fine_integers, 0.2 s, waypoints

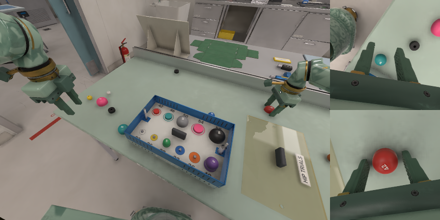R 645 -450 13, 0 -2 -100, 100 -8 0, 58. L 411 353 162, 1 0 -100, 100 8 1, 36. Base. Camera 193 11 456, 64 9 -76, 14 -99 0
64533,-45040,1310,22989,21279,-213,5805,41099,35282,16226,21280,23008,74,3597,0,0,0

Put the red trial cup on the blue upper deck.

64568,-45063,1293,22983,21267,-205,5806,41083,35302,16223,21280,23008,75,3597,5,-3,3
